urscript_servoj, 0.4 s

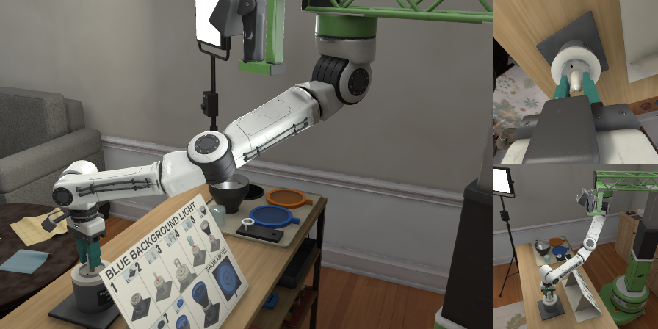R joints -76 64 71 37 -59 -80 125, 711 503 943, 0 0 -100, -99 -11 0, 28. Torso joints 595. Base. Camera -285 984 1608, 64 -68 -36, -72 -69 1
servoj([-1.3239, 1.1128, 1.2337, 0.6455, -1.0365, -1.3985, 2.1732])
rq_move(179)
set_torso([0.595])
set_base([0.000, 0.000, 0.0000])

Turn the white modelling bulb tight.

servoj([-1.3307, 1.0903, 1.1777, 0.6713, -0.9760, -1.4185, 1.1831])
